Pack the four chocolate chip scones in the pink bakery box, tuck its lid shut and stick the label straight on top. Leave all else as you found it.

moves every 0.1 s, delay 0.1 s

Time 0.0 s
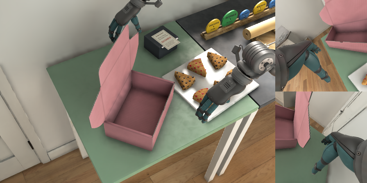C552 R494707487500600501413501450096t515488623i521606624m504606625r487607622e570690563 L567702395499600500587501549096t515512623i521394624m504394625r487393622e670692420

hold
R500497500 L500497500
R500491500e500491500 L500491500e500491500
R500481500e500482500 L500481500e500482500
R500474500e499476500 L500474500e499476500
R500473500e499477499 L500473500e498477499
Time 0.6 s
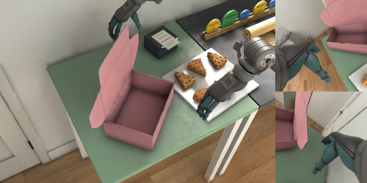C552 R494700487500600501413501450096t515488623i521606624m504606625r487607622e569685563 L567696395499600500587501549096t515512623i521394624m504394625r487393622e670686420

R500476500e499477499 L500476500e499478499
R500478500e500478500 L500478500e500477499
R500482500e501478501 L500483500e502478501
R500490500e502484501 L500490500e502484502
hold
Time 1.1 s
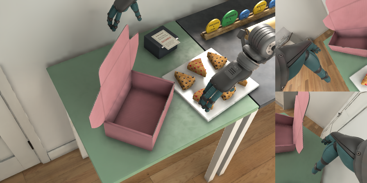C552 R494690487500600501413501450096t515488623i521606624m504606625r487607622e569676563 L567686395499600500587501549096t515512623i521394624m504394625r487393622e670677420

hold
hold
hold
hold
B503500500
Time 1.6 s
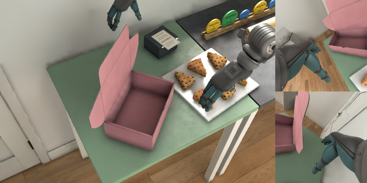C552 R494690487500600501413501450096t515488623i521606624m504606625r487607622e570674563 L567686395499600500587501549096t515512623i521394624m504394625r487393622e670675420

B513500501
B527500501
B535500501
B530500501
B515500501
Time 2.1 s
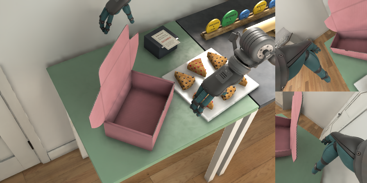C552 R483690481500600501413500450096t515488623i521606624m504606625r487607622e560674557 L556686388499600500587501549096t515512623i521394624m504394625r487393622e660675415

hold
hold
hold
hold
hold
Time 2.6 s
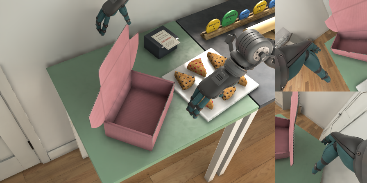C552 R483690481500600501413501450096t515488623i521606624m504606625r487607622e559674557 L557686388499600500587501550096t515512623i521394624m504394625r487393622e660675414

L499501501500499500500
L495507506500493500500
L489514513500486500500
L486520519500482500500
L484520520500480500500
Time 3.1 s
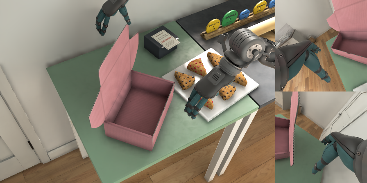C552 R484690481500600501413501450096t515488623i521606624m504606625r487607622e559674557 L553691392499600500578501562096t515512623i521394624m504394625r487393622e656678420

L485521519500480500500
L484520519500480500500e481504517
L484521519499480500500e482499505
L484520518499480499500e480496496
L485521519500480499500e478495494
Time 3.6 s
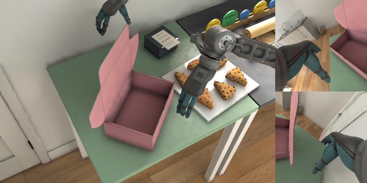C552 R484690481500600501413501450096t515488623i521606624m504606625r487607622e559674557 L545701402500600499552501585096t515512623i521394624m504394625r487393622e647679426

L485520519500480500500e476495495
L485520519500479500500e474495501
L484520518500479500500e472496513
L484521519500480500500e471497523
L484521520500480500500e471497526
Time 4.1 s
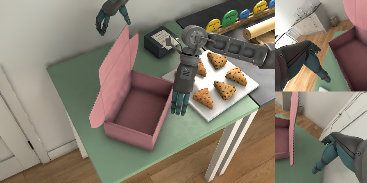C552 R483690481500600501413501450096t515488623i521606624m504606625r487607622e559674557 L538711411500600500519500598096t515512623i521394624m504394625r487393622e633677430

L486520519500481500500e472495524
L487517516500483500500e474492517
L492511510500489500500e483493509
hold
hold
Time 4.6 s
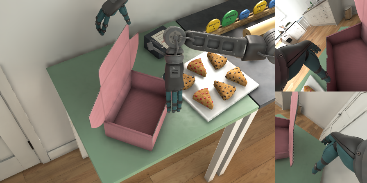C552 R483690481500600501413501450096t515488623i521606624m504606625r487607622e559674557 L532718417500600500495500600096t515512623i521394624m504394625r487393622e623674437

hold
hold
L499508500e499499495
L499517500e498498491
L498523500e498498493
L498524500
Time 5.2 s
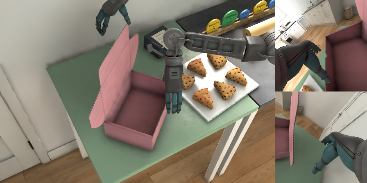C552 R484690481500600501413501450096t515488623i521606624m504606625r487607622e559674557 L532723418500600500496500600096t515512623i521394624m504394625r487393622e622674435

L499521501500502500500
L500517500500504500500
L500510499500507500500
L500504499500510501500
L500500499500511501500
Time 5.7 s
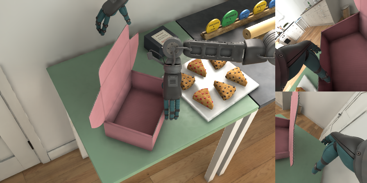C552 R484690481500600501413501450096t515488623i521606624m504606625r487607622e559674557 L532731417501600500502500600096t515512623i521394624m504394625r487393622e624674434

L502500497500510500500
L503500493500509500500
L504500489501509500500
L506500485501511500500
L506499483500512500500
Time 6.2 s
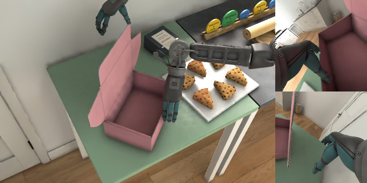C552 R484690481500600501413501450096t515488623i521606624m504606625r487607622e559674557 L533731414500600500519500598096t516512623i521394624m504394625r487393622e630676429

L506500483500512500500
L505500483500512500500t499500500
L505500483500513500500
L504500483500513500500
L504500484500512500500t499500500
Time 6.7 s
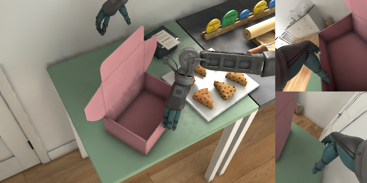C552 R484690481500600501413501450096t515488623i521606624m504606625r487607622e559674557 L536731406500600500540500592096t516512623i521394624m504394625r487393622e638675420

L503500485500511500500
L503500488500509500500t498500500
L502500491501507500500
L501500494501505500500
L500500496500503500500
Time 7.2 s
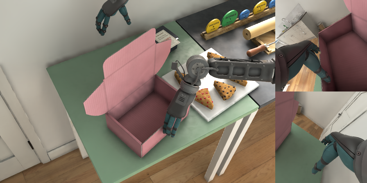C552 R484690481500600501413501450096t515488623i521606624m504606625r487607622e559674557 L537731400500600500554500584096t515512623i521394624m504394625r487393622e642674415

hold
L500500500500501500500i501500500
hold
hold
hold
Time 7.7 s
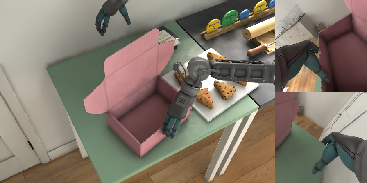C552 R484690481500600501413501450096t515488623i521606624m504606625r487607622e559674557 L537731399500600500556500583096t515512623i521394624m504394625r487393622e642674414

L500499500500494500500t500489501i500515501m500512500r500512500
L500497500500488500500
L500490500500486500500t501487501m500512500r500512500
L500481501500489500500t501495500m500505500
L502469501i500502500m500501500r500504500
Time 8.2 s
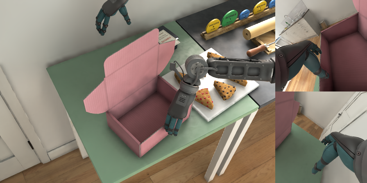C552 R483690481500600501413501450096t515488623i521606624m504606625r487607622e559674557 L537728399500600500543500590077t515499624i521409625m504407625r488406622e640674417

L506463505500499500500t500494501i500504501m500502500r500502500
L519471514500504500500t500499500i500499500
L533486524500507500500i500499500
L543499531500509499500
L545503533500510499500
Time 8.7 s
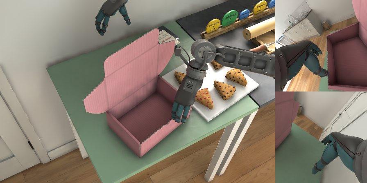C552 R483690481500600501413501450096t515488623i521606624m504606625r487607622e559674557 L546716406499600500546500589073t515497625i521410625m504409625r488409622e651676416

L544504533501510499500e544499497
L543504533501510500500e543496496
L543505533500509500500e541494497
L543506534500509500500
L543506535500509500500
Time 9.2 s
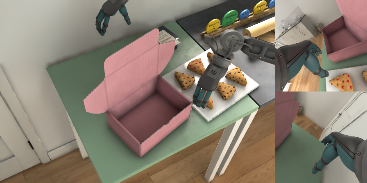C552 R484690481501600501413501450096t515488623i521606624m504606625r487607622e559674557 L568718423500600500560500580073t515497624i521410625m504409625r488409622e673674415

L542506534500509499500
L542507534500509500500
L540507534500508500500e531487498
L537507531500508500500
L530505525500506500500
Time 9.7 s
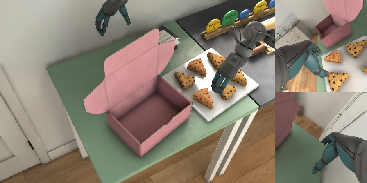C552 R484690481501600501413501450096t515488623i521606624m504606625r487607622e559674557 L589721440500600500571500570073t515497624i521410625m504409625r488409622e690668415

L518503515
hold
hold
hold
hold
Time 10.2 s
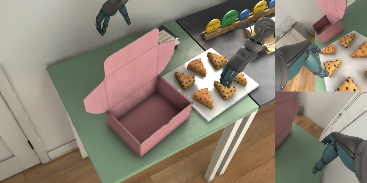C552 R483690481500600501413501450096t515488623i521606624m504606625r487607622e559674557 L595722445500600500574500567073t515497624i521410625m504409625r488409622e693667416

L499509500
L499519501
L499528501
L499531501
L500531500e496504503
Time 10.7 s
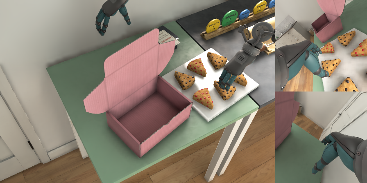C552 R484690481500600501413501450096t515488623i521606624m504606625r487607622e559674557 L594730445500600500574500567073t515497624i521410625m504409625r488409622e692668418

L500528500e495504502
L500523500
L500517500
L500510501
hold
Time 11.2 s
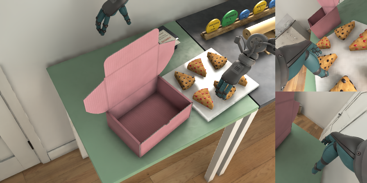C552 R484690481500600501413501450096t515488623i521606624m504606625r487607622e559674557 L594742445500600500574500567073t515497624i521410625m504409625r488409622e691670419

hold
hold
Lt500495500i500505500m500505500r500505500
hold
Li500505500m500505500r500505500
Lt500496500i500505500m500505500r500505500
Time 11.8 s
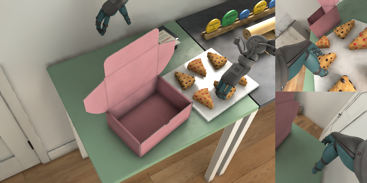C552 R484690481500600501413501450096t515488623i521606624m504606625r487607622e559674557 L594742446500600500574500567064t515493624i521415625m504414625r488413622e691670419

Lt500496500i500505500m500505500r500505500
Lt500496500i500505500m500505500r500505500
Lt500496500i500505500m500505500r500505500
Lt499500500i500505500m500500499r500505500
Li500505500m500499500r500499500
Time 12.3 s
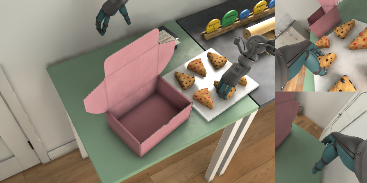C552 R484690481500600501413501450096t515488623i521606624m504606625r487607622e559674557 L594742445500600500574500567055t516490624i521421625m504419626r488419622e691670419

Li500505500r500499500
Li500505500
Li500505500
Lt500495500i500502500m500501500
Lt501490499i500503499m500503499r500501500
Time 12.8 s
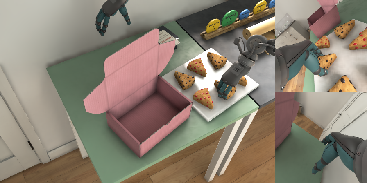C552 R484690481500600501413501450096t515488623i521606624m504606625r487607622e559674557 L594742445500600500574500567054t515492624i521427626m504417625r487419622e691670419

hold
Li500505499m500503500
Lt500493500m500503500
Li499506499r500502500
Lr500501500
L500497500
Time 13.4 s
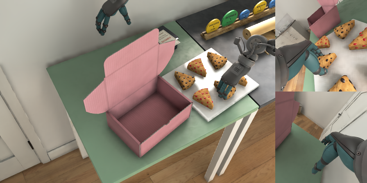C552 R484690481500600501413501450096t515488623i521606624m504606625r487607622e559674557 L594742446500600500574500567050t515488624i521427625m504420625r487420622e691670419

L500486500
L498473499t500492499i500506499r500501500
L490464495500502500500
L480462490500505500500t500493500m500503500
L467465485500509500500t500493500i500504500m500503500e479500481
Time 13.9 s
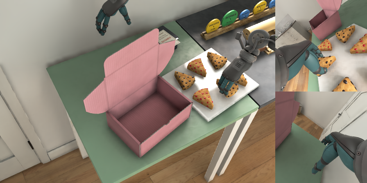C552 R484690481500600501413501450096t515488623i521606624m504606625r487607622e559674557 L592732444500600500575500566044t515485624i521430625m504422625r487419622e690669416

L458471480500511500500e470501479
L453476478500513500500t500493499i500505500r500502499e465501479
L451480478500513500500t500492499m500503500e464501482
L450483478500513500500i500505499e463500483
L449486478501513500500e461498484
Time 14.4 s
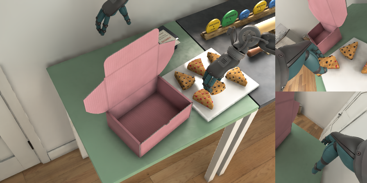C552 R484690481500600501413501450096t515488623i521606624m504606625r487607622e559674557 L571719435500600500587500549042t515485624i521431626m504423625r487420621e674669407

L449489477501514500500
L449493477500514500500
L448497478500514500500
L449499479500514501500
L455501481500512501500
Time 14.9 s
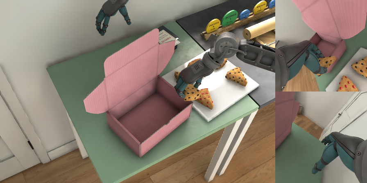C552 R484690481500600501413501450096t515488623i521606624m504606625r487607622e559674557 L545715423501600500596499527041t515484624i521432625m504424626r487420621e654667401

L464503485500510501500
L479503492
L492501497500502500500t500492499i500505499m500502499
hold
hold
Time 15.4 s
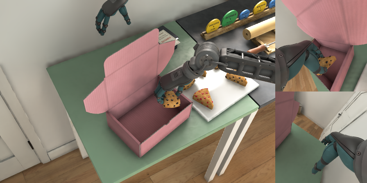C552 R484690481500600501413501450096t515488623i521606624m504606625r487607622e559674557 L533716418500600500599500516041t515484624i521432625m504424625r487420621e645665400

hold
L498509502
L497519504500498500500
L498532505
L499539503
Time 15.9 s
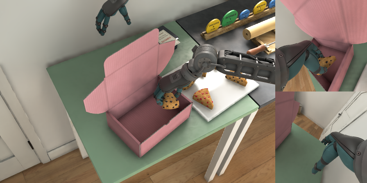C552 R483690481500600501413501450096t515488623i521606624m504606625r487607622e559674557 L532722420500600500598500517040t515484624i521432625m504424625r487421621e645667403

L501543501e497506509
L500540500
L500532499
L500525500
L500519500
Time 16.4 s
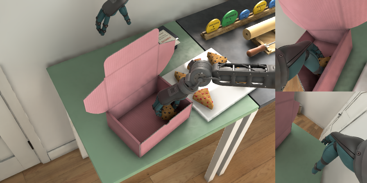C552 R484690481500600501413501450096t515488623i521606624m504606625r487607622e559674557 L532740420500600500598500517040t515483624i521432625m504424625r487421621e643670407

L500516500
L500510500
hold
hold
hold
L500500500
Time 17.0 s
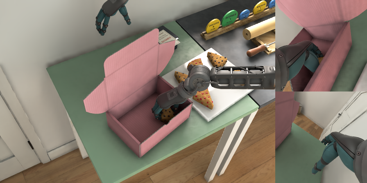C552 R484690481500600501413501450096t515488623i521606624m504606625r487607622e559674557 L532744420500600500598500517039t515483624i521433625m504425625r487421621e642671409

hold
hold
hold
L500500500
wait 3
Lt501495499m500501500
Lt500499500i500501500
Lt500501500i500499500m500499500r500499500
Lt500503500i500496500m500496500r500496500
Lt500505500i500493500m500494500r500494500
Lt500510500i500483500m500491500r500492500
Lt500506500i500486500m500494500r500497500
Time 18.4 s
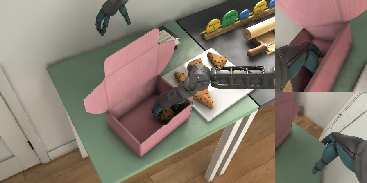C552 R484690481500600501413501450096t515488623i521606624m504606625r487607622e559674557 L532744420500600500598500517048t515487624i521428625m504421625r487416621e642671409

Lt500502500
hold
hold
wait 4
L500497500
L501486500
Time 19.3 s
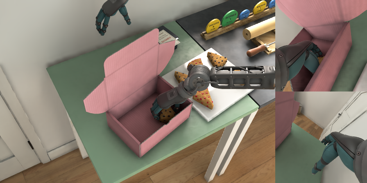C552 R484690481500600501413501450096t515488623i521606624m504606625r487607622e559674557 L532744420500600500598500517060t515491624i521416625m504416625r487414621e642671409

L501472499
L501458499
L501450499
L503446502
L509450506500499500500
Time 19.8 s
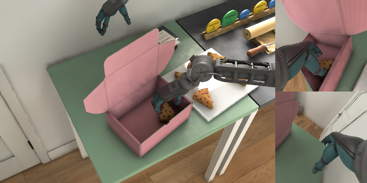C552 R484690481500600501413501450096t515488623i521606624m504606625r487607622e559674557 L532727420500600500598500517060t515491624i521416625m504416625r487414621e645668403

L525467514500496500500
L540486523500493500500e531503499
L550500528500492499500
L551504529500492499500
L550506529500492500500
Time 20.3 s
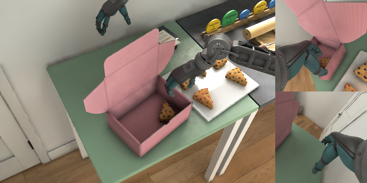C552 R484690481501600501413501450096t515488623i521606624m504606625r487607622e559674557 L548715429500600500596500526060t515491624i521415625m504416625r487414621e660669403

L550507530500492500500
L550506530500492500500
L550506529500492499500e535500511
L550505528500492499500
L550505529500492499500
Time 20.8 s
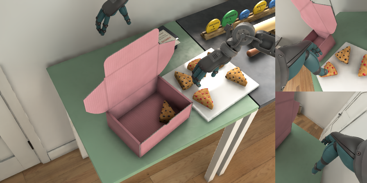C552 R484690481501600501413501450096t515488623i521606624m504606625r487607622e559674557 L573718444500600500592500540060t515491624i521415625m504416625r487414621e678670409

L551505529500492500500
L551506529500492500500
L550506529500493500500e532492515
L548505528500493500500e529491514
L544505525500493500500e525491513
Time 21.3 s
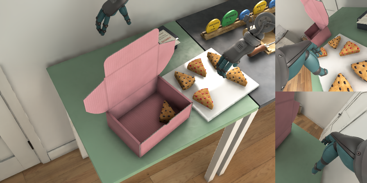C552 R484690481501600501413501450096t515488623i521606624m504606625r487607622e559674557 L598721458499600500586500552060t515491624i521415625m504416625r487414621e696667417

L537504521500494499500e521492512
L521502512
L507501505
hold
L499500500500500500500
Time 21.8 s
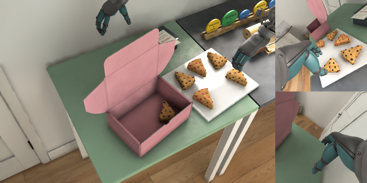C552 R483690481500600501413501450096t515488623i521606624m504606625r487607622e559674557 L610722465500600500582500557060t515491624i521415625m504416625r487414621e701664421

hold
L500506500t500506500i500494500m500493500r500494501
L499514500
L499524500
L499530501
